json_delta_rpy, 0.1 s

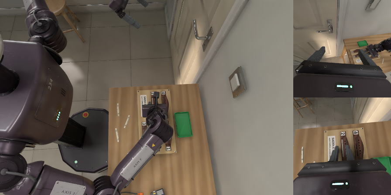R 467 120 65, -8 59 -81, 99 14 0, 22. L 389 388 378, 77 -16 -62, -16 -99 6, 110. Camera 458 -183 971, -3 35 -94, 100 9 0

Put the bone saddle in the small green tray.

{"right": {"position": {"x": -0.1, "y": 1.8, "z": -3.4}, "grip": 0.09}}
